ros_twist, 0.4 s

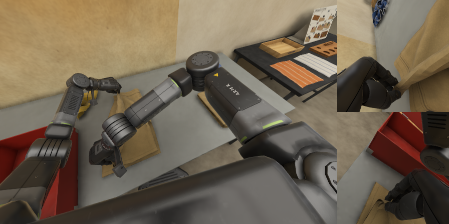R 220 182 109, 0 -1 -100, -7 100 -1, 0, tips 15 37 125, 22 51 126, 3 52 127, -13 47 122, -28 49 109. L 648 172 73, 43 -1 -90, -18 98 -10, 0, tips 16 -38 125, 22 -54 127, 4 -52 127, -12 -47 122, -28 -49 109. Base. Head -14 54. Camera 75 -16 595, 54 -14 -83, -25 -97 1

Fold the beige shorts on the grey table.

right_twist: {linear: {x: -0.008, y: 0.067, z: -0.091}, angular: {x: -0.02, y: 0.01, z: 0.07}}
right_gripper: {position: 0.000}
right_thumb: {thumb_x: 0.000, thumb_y: 0.000, thumb_z: 0.000}
right_index: {index_x: 0.000, index_y: 0.000, index_z: 0.000}
right_middle: {middle_x: 0.000, middle_y: 0.000, middle_z: 0.000}
right_ring: {ring_x: 0.000, ring_y: 0.000, ring_z: 0.000}
right_little: {little_x: 0.000, little_y: 0.000, little_z: 0.000}
left_twist: {linear: {x: -0.003, y: 0.025, z: -0.046}, angular: {x: -0.11, y: -0.01, z: -0.13}}
left_gripper: {position: 0.000}
left_thumb: {thumb_x: 0.000, thumb_y: 0.000, thumb_z: 0.000}
left_index: {index_x: 0.000, index_y: 0.000, index_z: 0.000}
left_middle: {middle_x: 0.000, middle_y: 0.000, middle_z: 0.000}
left_ring: {ring_x: 0.000, ring_y: 0.000, ring_z: 0.000}
left_little: {little_x: 0.000, little_y: 0.000, little_z: 0.000}
cmd_vel: {linear: {x: 0.000, y: 0.000}, angular: {z: 0.000}}
head: {pan: 0.00, tilt: 0.00}
